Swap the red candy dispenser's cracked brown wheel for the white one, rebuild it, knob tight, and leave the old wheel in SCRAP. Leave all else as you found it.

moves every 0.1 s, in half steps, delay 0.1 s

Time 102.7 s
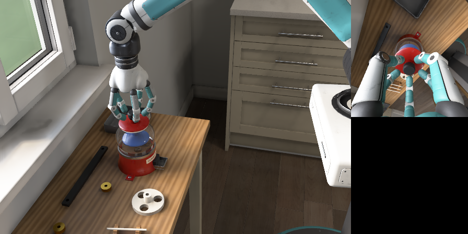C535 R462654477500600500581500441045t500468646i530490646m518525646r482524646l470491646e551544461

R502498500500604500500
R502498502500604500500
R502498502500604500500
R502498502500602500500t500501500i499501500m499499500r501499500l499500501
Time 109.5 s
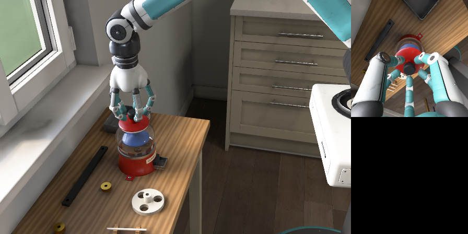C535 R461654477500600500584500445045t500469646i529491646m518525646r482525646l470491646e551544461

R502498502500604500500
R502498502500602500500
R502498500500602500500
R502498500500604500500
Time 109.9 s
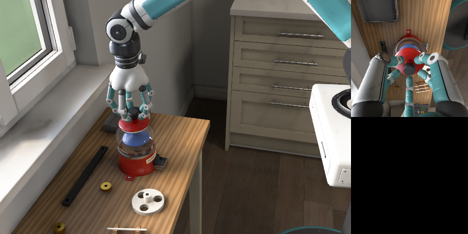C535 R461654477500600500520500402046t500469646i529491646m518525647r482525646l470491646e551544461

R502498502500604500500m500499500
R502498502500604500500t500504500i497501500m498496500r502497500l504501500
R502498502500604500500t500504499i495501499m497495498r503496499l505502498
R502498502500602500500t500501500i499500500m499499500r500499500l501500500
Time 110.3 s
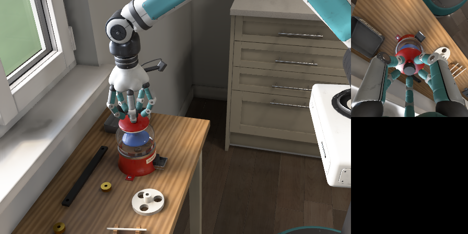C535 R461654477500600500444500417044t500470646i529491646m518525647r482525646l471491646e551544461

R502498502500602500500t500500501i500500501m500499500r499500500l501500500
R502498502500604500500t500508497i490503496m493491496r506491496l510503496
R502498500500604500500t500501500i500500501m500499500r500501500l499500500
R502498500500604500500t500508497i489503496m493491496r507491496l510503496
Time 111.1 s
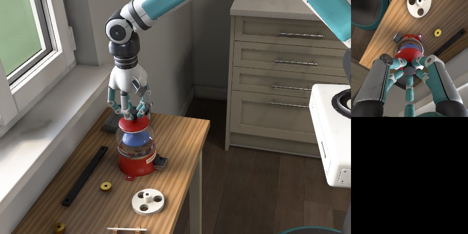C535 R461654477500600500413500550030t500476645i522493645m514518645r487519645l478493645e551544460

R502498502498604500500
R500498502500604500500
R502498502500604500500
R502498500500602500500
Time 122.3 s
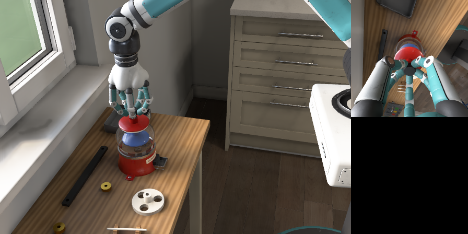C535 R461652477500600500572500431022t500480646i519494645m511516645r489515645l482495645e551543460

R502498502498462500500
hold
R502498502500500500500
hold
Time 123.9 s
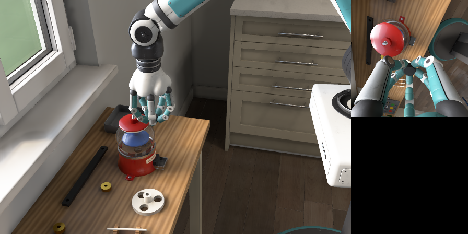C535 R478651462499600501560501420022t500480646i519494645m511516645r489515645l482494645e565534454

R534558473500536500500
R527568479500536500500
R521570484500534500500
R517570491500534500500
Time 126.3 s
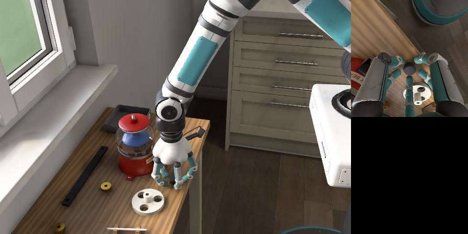C535 R489695453500600500465500406041t500471647i529491647m517523647r483523647l473491647e546548452

R500416502500520500500t500506498i492503497m495494497r505493497l508502497
R495406507500522500500t500501500i499501500m500499500r501499500l501500500
R490404512498522500500i499500500m500499500
R483406517498522500500l498500501
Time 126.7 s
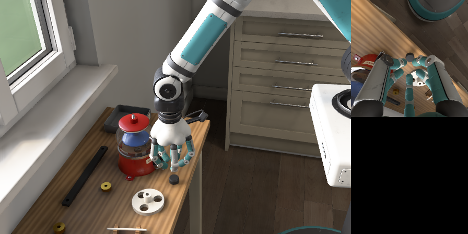C535 R488678454500600500452500412029t500477646i522493645m513519645r487518646l479493645e556539452

R476410523500522498500l499500501
R465418533500522498500
R455430543500522500500
R443448553500522500500
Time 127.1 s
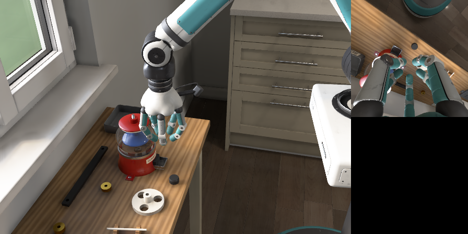C535 R482659459500600500438500422033t500475647i523492647m514520646r486519647l477492647e563534453

R436464559500522500500
R436476561500524500500
R441486556500522500500
R458502538500522502500
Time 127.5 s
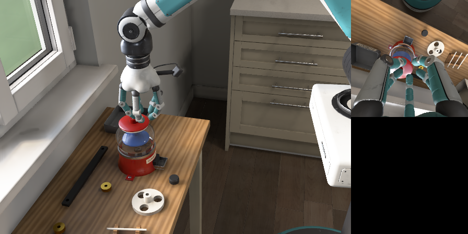C535 R468650471500600500425500434033t500475647i523492647m514520646r486519647l477492647e557539458

R480516522502522502500
R494530509502522502500
R500538502500522500500t500502500i499501500r501498500l502501500
R502532500500518500500t500505500i495502500m497497501r503496500l505502500
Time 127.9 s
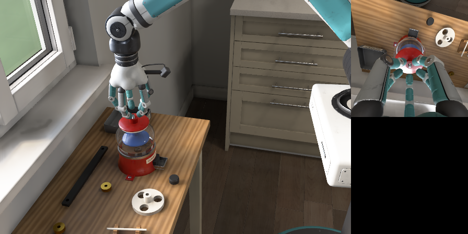C535 R462652477500600500416500446033t500475647i523492647m514520646r486519647l477492647e551544461

R502520502500512502500t500509500m495494501l505502500
R502508502t500505500i495502500m494492500r503495500l506502500
R502500500500502500500t500505500i495502500m497495500r504495500l506502500
Rt500501499m499498499r502497499l503501499
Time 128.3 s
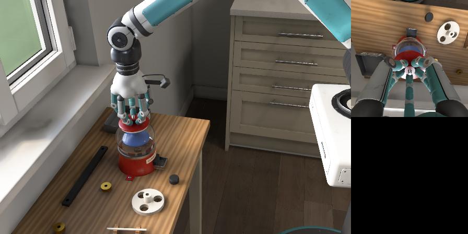C535 R462658477500600500410500457022t500482647i519494647m511516647r488516647l481494647e549545461

R502500502t500509495i490503494m493491493r507491493l511503493
Rt500517490i480506486m486482485r513483486l520506486
Rt500522487i473508480m482476480r517477480l526508481
R502494502t500521487
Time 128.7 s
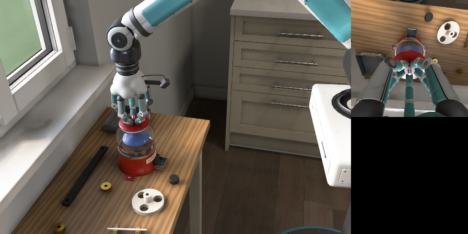C535 R462659477500600500410500457018t500483646i516495646m510514646r490514646l484495646e549546461

R502482500i476508482m484477481
R502468500
R502450502l526507482
R507440503
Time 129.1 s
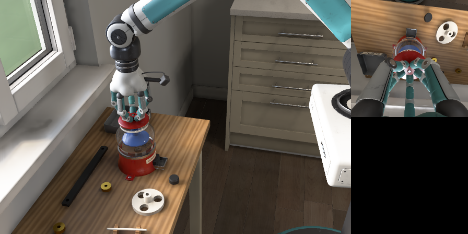C535 R462655477500600500410500457017t500484646i515494645m509513646r491514646l484495646e550544461

R525452512
R546474520i477509483r514476481
R569496530
R584514537
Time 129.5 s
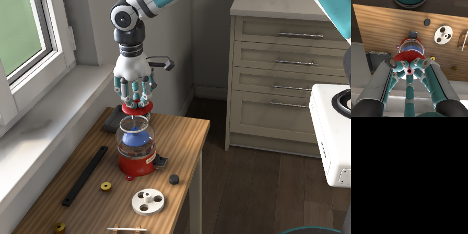C535 R467646479500600500410500457017t500484646i515494645m509513646r491514646l484495646e557539461

R586536539
R580552536
R566568529
R553580523
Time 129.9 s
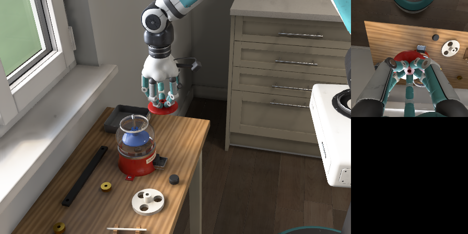C535 R485654487500600500410500457017t500484646i515495645m509513646r490514646l484495646e566534463

R540590517
R529594513
R520596509i477510484m486477482r514476481
R515594503
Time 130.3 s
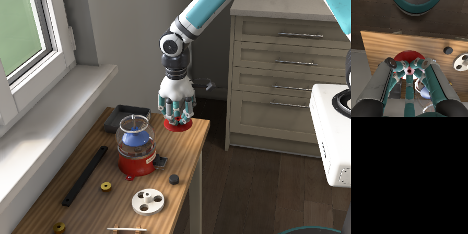C535 R494674491500600500410500457017t500484646i515495645m509513646r490514646l484495646e561538467

R509580502
R504560501t500516491i482507488m489482487r511481487l520505487
R502538502t500506497i494503496m496493496r504493496l507502496
R502520500t500499500i500499500m500501500r500501500l499500500
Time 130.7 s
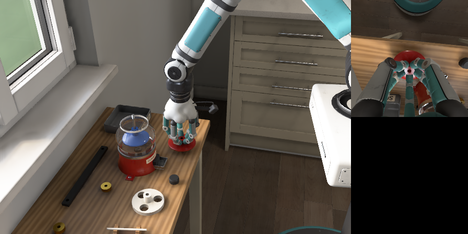C535 R495692492500600500410500457017t500484646i515495645m509513646r490514646l484495646e551546471

R502506500
R502502500t500499500i500500499m500501500r500501500
Ri500500499l500500499
Rt500497500i502499500m502502500r498502500l498499500
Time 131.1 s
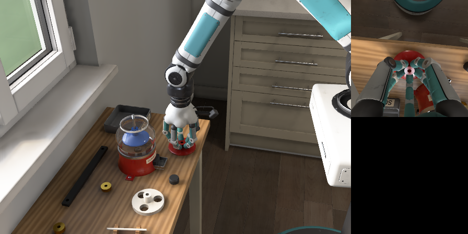C535 R495695492500600500410500457021t500482646i517494646m510515646r489516646l482495646e550548472

Rt500492500i507498500m505506500r496506500l493497500
Rt500488500i510497500m507509500r493509500l490496500
Rt500487501i508498501m508510501r493510501
Rt500490501m507509501r493509501l492498501
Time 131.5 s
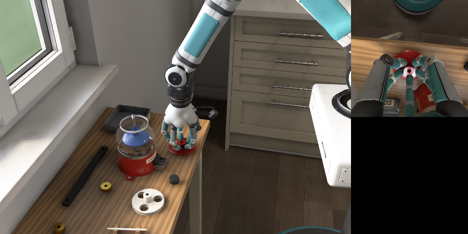C535 R495695492500600500410500457034t500475645i523492645m514520645r485520646l476492646e550548472

Rt500493501l496499501
R502498500t500495501i505499501m504505501r496505501l496499501
R502484500t500492501i510497501m505507501r495506501l493498501
R502466502t500491500i514496500m507509500r494509500l491497500
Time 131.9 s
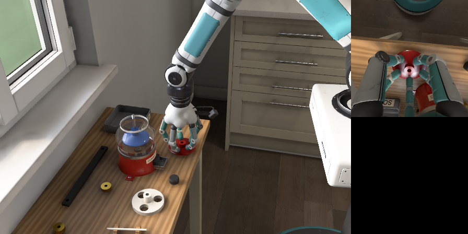C535 R495694492500600500410500457051t500466647i527491646m520527646r480527646l471491646e550548472

R502440500t500492500i512496500r495507500l490497500
R500416498t500493500i511496500m505507500r495506500l490497500
R493402497t500492500i510497500m505507500r495506500l489496500
R487400494t500490500i510497500m505508500r494508500l489496500
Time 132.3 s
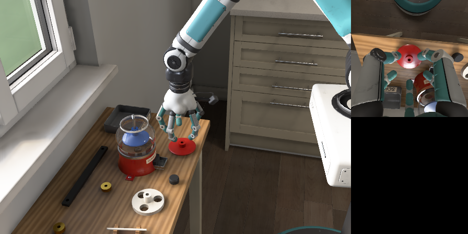C535 R495679491500600500410500457072t500456647i541487647m526536646r474535647l460487647e557541469

R476402490t500489500i511497500m506509500r494509500l489496500
R467406484t500489500i511496500m507509500r493510500l489496500
R451418478t500489500i512496500m507510500r493510500l488496500
R438430473t500488500i512496500m507510500r493510500l488496500
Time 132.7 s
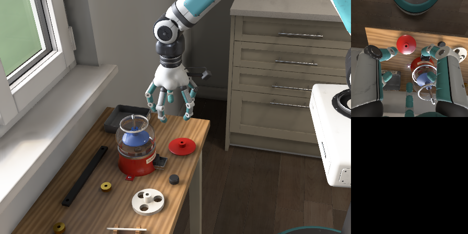C535 R488658488500600501410500457096t500443647i553483647m533545647r467545647l447483647e566534464

R425446469t500488500i512496500m507510500r493510500l488496500
R418462464t500488500i511496500m507510500r493510500l488496500
R420480464
R429496468
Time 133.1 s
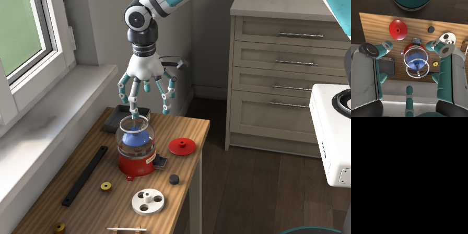C535 R471648481500600500410501457125t500429647i567478647m541557647r459557647l433478647e560537461

R452522480
R478550492
R495574497
R500588500
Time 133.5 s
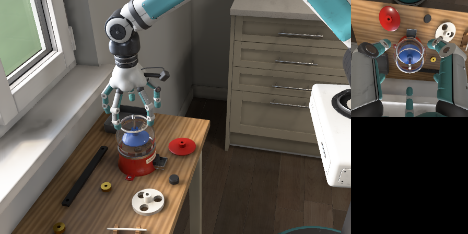C535 R462655477501600500410501457130t500426647i569477647m543559647r457559647l430477647e551544461

R502582502
R504564501t500503500m500499500
R504540501t500506500i497501500m498496500r502497500l503501500
R502524502t500509500i493502500m496494500r504494500l507502500
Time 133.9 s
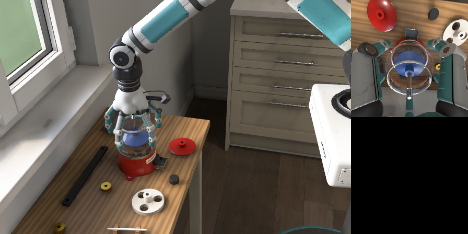C535 R462672477500600500410501457129t500428647i569477647m543559647r457559647l430477647e544550462

R502510502t500510500i490503500m494492500r506491500l510503500
Ri491503500m497496500r506492500l510503500
Ri496502500m497496500r503496500l504502500
Rt500495500r501498500l501501500
Rt500501500i491503500m493491500r506491500l509503500
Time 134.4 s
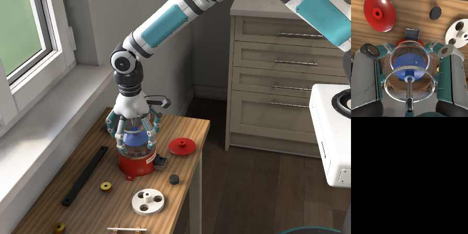C535 R462674477500600500410500457115t500434647i561480647m538552647r461553647l438480647e543552462

Rt500507500i483505499m489485499r511485499l517505499
Rt500511500i480507498m487482498r513482498l521507498
hold
R502486502i480508498r512484499
R502472502m488485499
R502448502
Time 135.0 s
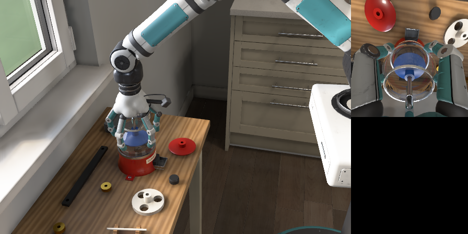C535 R462673477500600500410500457111t500435647i560480647m537550646r462551647l439479647e544551462

R502424502
R502408502
R502402502
R502404502
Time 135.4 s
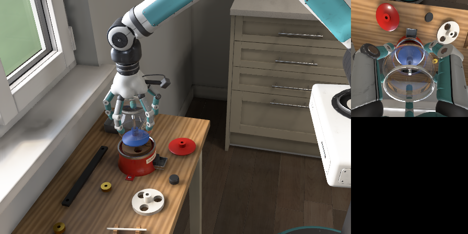C535 R462656477500600500410500457111t500435647i560480647m537550647r462551647l439479647e549545461

R503410504
R511434518
R525464536
R539496556
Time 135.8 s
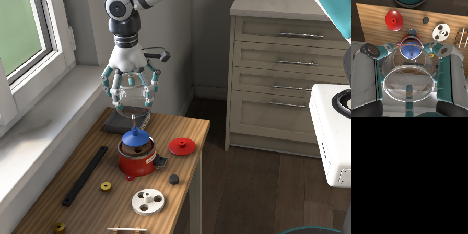C535 R463639479500600500410500457111t500435647i560480647m537550647r462551647l439479647e556540460

R548518573
R551534576
R550542574
R549550570500500500500
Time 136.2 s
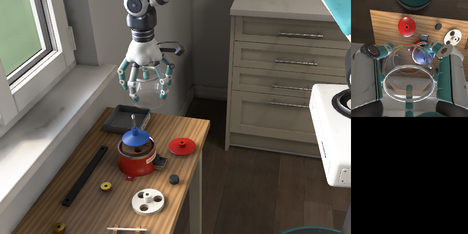C535 R473644495500600500410500457111t500435647i560480647m537550647r462551647l439479647e560538465

R547554569
R542560563
R539566558
R536576550
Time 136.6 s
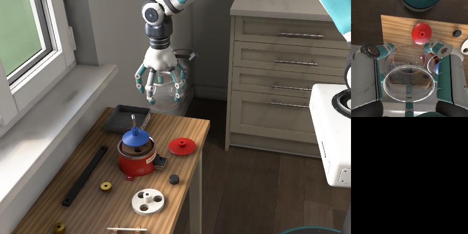C535 R483658509500600500410500457111t500435647i560480647m537550647r462551647l439479647e561539472

R530580541
R522586531
R516588521
R510576512
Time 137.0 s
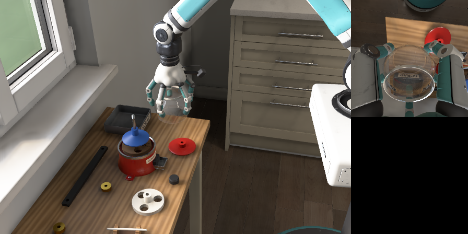C535 R488677518500600500410500457111t500435647i560480647m537550647r462551647l439479647e556546480

R505558505t500508500i484507499m489487499r510487499l517507499
R502536500t500503500i493503500m495495500r504495500l507503500
R502520500t500499500i501500500m501500500r500501500l499500500
R502508500
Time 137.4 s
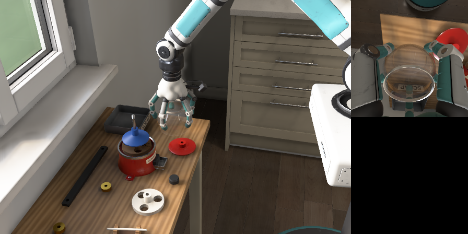C535 R489689519500600500410500457112t500435647i560479647m537551647r462551647l438479647e551552484

R502502500t500499500i501500500m501500500r500501500
Rt500499500m500501500r499500500l499500500
Rt500498500i502499500m501502500r499501500l498499500
Rt500494500i506498500m504506500r496505500l494498500
Rt500492500i510497500m505509500r495508500l491498500
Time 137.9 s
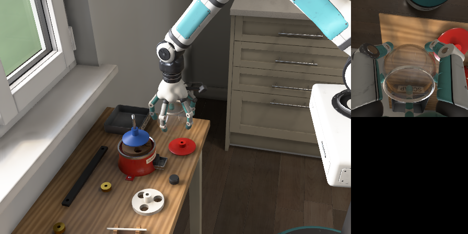C535 R489690519500600500410500457116t500432647i562479647m539552647r461553647l436478647e550553484

Rt500493500m505508500
Ri505499500r497505500l496500500
Rl499500500
R502496498
hold
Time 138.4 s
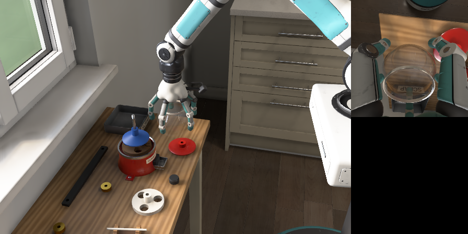C535 R489690519500600500410500457134t500425647i571476647m544561647r456561647l428477647e550553484

hold
hold
R500480500
R502458500t500503500i499501500m499499500r501499500l501501500
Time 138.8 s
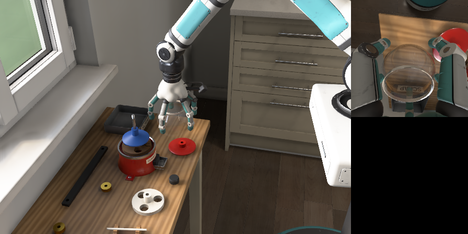C535 R489689519500600500410500457135t500425647i571476647m544561647r456561647l428477647e550553484

R502432500t500506500i496502500m497496500r503497500l505502500
R500412498t500509500i493503500m495494500r505494500l508503500
R491404485t500510500i490503500m494492500r506492500l510503500
R482410469i489503500m493491500r506491500l511503500
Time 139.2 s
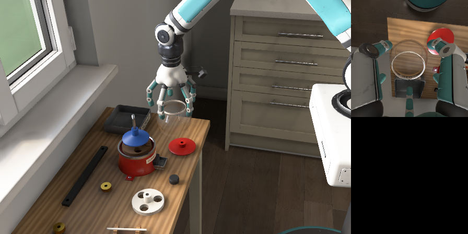C535 R489673518500600500410500457123t500432647i567478647m541557647r459557647l433479647e556546480

R471422450t500505500i489503500m493491500r506491500l511503500
R460432438t500504500i489504500m493490500r507491500l511504500
R455442431t500505500i489504500m493490500r507491500l511504500
R452448427t500506500i489504500m493490500r507491500l511504500
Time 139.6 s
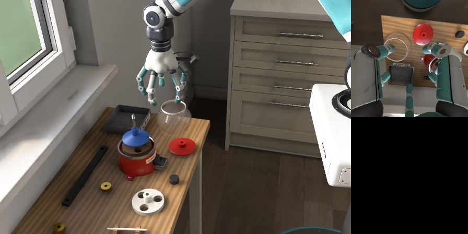C535 R481656507500600500410500457101t500439647i554482647m533546647r466547647l446482647e560540472

R451454424t500507500i489504500m493490500r507490500l511504500
R451458422t500508500i489504500m493490500r507490500l512504500
R449468420t500509500i488504500m493490500r507490500l512503500
R451482422t500511500i488504500m493490500r507490500l512503500
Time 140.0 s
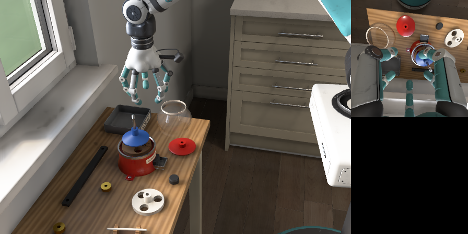C535 R470647489500600500410500457077t500447647i542487647m525535647r474536647l459487647e559539465

R460506438t500511500i488504500m493490500r507490500l511503500
R474532458t500512500i488504500m493490500r507490500l511504500
R488564480t500511500i488504500m493490500r507490500l512504500
R497582496t500511500i494502500m496495500r504495500l505502500
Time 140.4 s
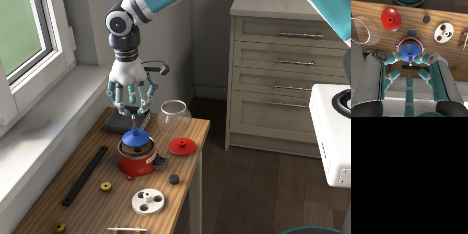C535 R462651477500600500410500457050t500461647i528491647m517524647r482525647l471491647e553542461

R502576502t500511499i495501499m497496499r504495499l505502499
R502560502t500512499i496501499m497497499r503495499l504502499
R502538502t500512500i493502500m496494500r505493500l507502500
R502522502t500512500i491503500m494492500r506492500l510503500
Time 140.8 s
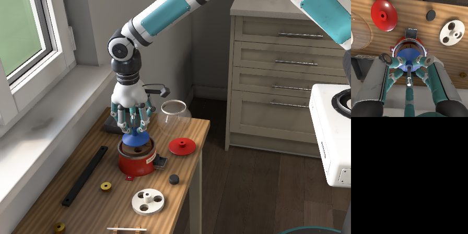C535 R461667477500600500410500457031t500474646i522493647m513518646r487519647l478493646e546548461

Rt500511500i495502500m497496500r503496500l507502500
Rt500505500i494502500m497495500r504495500l505502500
Rt500501499i498501499m499498499r501498499l502501499
Rt500508495i487504493m492489492r508488492l512504493
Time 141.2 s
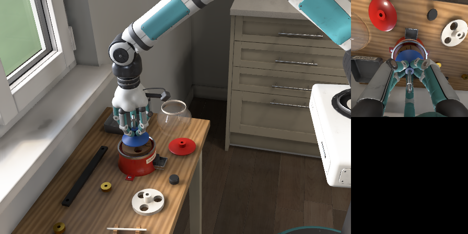C535 R461669477500600500410500457017t500484648i516495648m510514648r490514648l484495647e545549462

Rt500516490i478507485m486481484r514480484l522507485
Rt500521486i472509479m482476479r517475478l528509479
R502496502m484478481r516476480
R502484502t500514491i481508487m489484488r511482486l521506486
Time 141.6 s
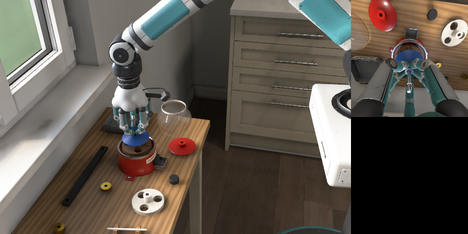C535 R461669477500600500410500457012t500485646i513495646m508511645r492512646l486496646e545549462

R502468502t500513492i483508488m490485489r511482487l520506487
R502442500
R502420500
R502408502
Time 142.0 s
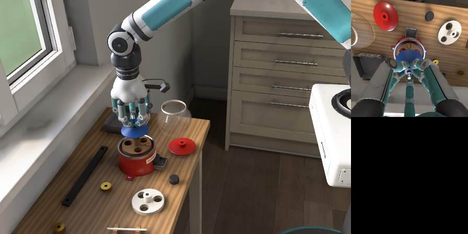C535 R461659476500600500410500457013t500485646i513495646m508511645r492512646l486496646e548547461

R502408500
R496428489t500515491i481509487m489483488r511480486l522506485
R489458472t500517490i479510485m487481486r512478484l525507483
R477498453t500519488i476511482m486479483r514476481l527508480
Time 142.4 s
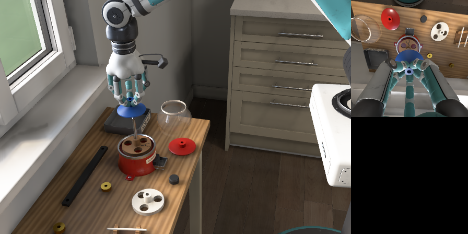C535 R461642474500600500410500457013t500485646i513495646m508512646r492512646l486495646e554541460

R470528438i475511481m485478482r515475480l528508479
R467550433t500514492i482509488m490484488r511481486l521506486
R469558432i483508488r510481487
R470564434i482509487m489483487r511480485l522507485
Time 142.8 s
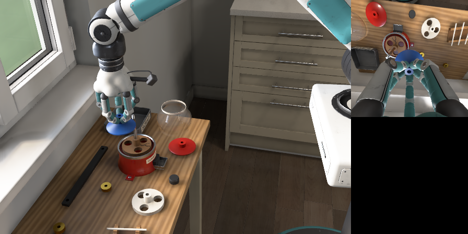C535 R454650461500600500410501457013t500485646i513495646m508512646r492512646l486495646e548546455

R470566436t500517490i479510485m488481486r512478484l524508483
R470568438t500515491i481509487m490483488r511480486l522507485
R473568440t500517490i479510485m488481486r512478484l524508483
R473570440t500519488i476510482m486479483r514476481l527508480
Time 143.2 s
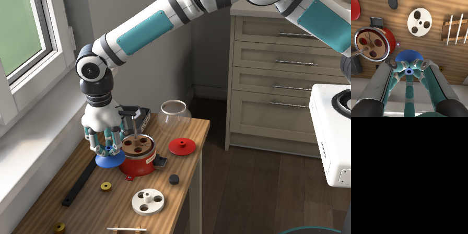C535 R447663448500600500410501457013t500485646i513495646m508511646r492512646l486495646e539556449

R473570442i475511481m486478482r514475480l528509479
R473572444t499518489i478510483m487480484r513477482l526508481
R476570449t499519488i475511482m486478482r514475480l528509479
R483562464
